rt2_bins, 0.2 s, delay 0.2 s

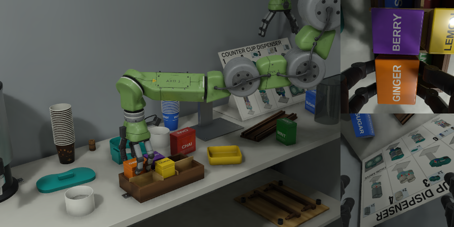R 653 -265 323, 0 0 -100, 46 89 0, 126, tips 18 -74 147, 18 74 147, -18 74 147, -18 -74 147. L 400 614 77, 1 1 -100, -100 1 -1, 46, tips 19 31 146, 18 -32 146, -18 -32 146, -18 31 146. Base. Camera -715 1246 718, 77 -53 -35, -58 -82 -4

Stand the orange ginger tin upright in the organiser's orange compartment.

0 128 128 128 128 128 128 0 128 128 128 128 128 128 128 128 128 128 128 128 128 128 128 128 128 128 156 128 149 135 129 98 140 129 98 138 129 157 138 128 128 128
